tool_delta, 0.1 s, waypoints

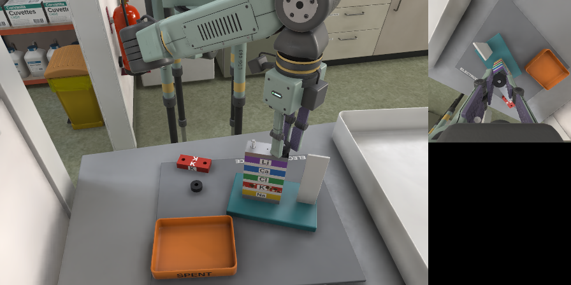R 117 374 412, 0 100 0, -72 0 -69, 25. Base. Camera 559, -1 67 74, 100 2 0

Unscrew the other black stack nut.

R500499500500500536510 B500500501
